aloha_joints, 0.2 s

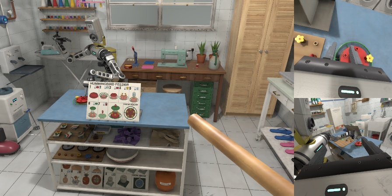R joints 60 26 3 98 -53 97 -25, 367 -153 446, -22 97 -7, 97 23 6, 110. L joints -11 54 22 115 -157 85 53, 402 556 92, 45 53 -72, 77 -64 0, 40. Torso joints 364. Base. Camera 952 2350 880, -50 -76 -42, -84 55 0
[-0.189, 0.940, 0.390, 2.001, -2.735, 1.482, 0.924, 0.37, 1.039, 0.451, 0.049, 1.719, -0.934, 1.697, -0.438, 1.00, 0.364, 0.000, 0.000, 0.000]

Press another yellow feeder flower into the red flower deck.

[-0.251, 1.018, 0.392, 1.981, -2.740, 1.534, 1.103, 0.37, 1.038, 0.450, 0.049, 1.719, -0.934, 1.697, -0.438, 1.00, 0.365, 0.000, 0.000, 0.000]
